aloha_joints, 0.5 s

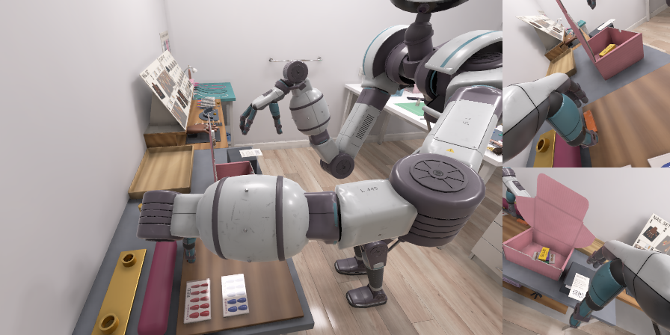R joints 49 -16 -6 134 -9 -115 -5, 613 -64 981, 5 11 -99, 99 10 6, 119, tips 21 -14 152, 30 130 154, 6 130 155. L joints 100 48 -77 59 119 -72 -78, 842 377 847, 0 -4 -100, -19 98 -4, 74, tips 21 -11 153, 30 -105 155, 6 -105 155. Torso joints 425. Base. Camera 696 833 1375, -4 -84 -54, -100 4 0
[1.746, 0.845, -1.350, 1.036, 2.074, -1.249, -1.357, 0.62, 0.021, -0.011, 0.153, 0.030, -0.105, 0.155, 0.006, -0.105, 0.155, 0.855, -0.281, -0.100, 2.344, -0.161, -2.013, -0.082, 1.00, 0.021, -0.014, 0.152, 0.030, 0.130, 0.154, 0.006, 0.130, 0.155, 0.425, 0.000, 0.000, 0.000]

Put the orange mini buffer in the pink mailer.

[1.743, 0.845, -1.351, 1.038, 2.069, -1.241, -1.355, 0.62, 0.021, -0.011, 0.153, 0.030, -0.105, 0.155, 0.006, -0.105, 0.155, 0.854, -0.282, -0.100, 2.344, -0.161, -2.013, -0.082, 1.00, 0.021, -0.014, 0.152, 0.030, 0.130, 0.154, 0.006, 0.130, 0.155, 0.425, 0.000, 0.000, 0.000]
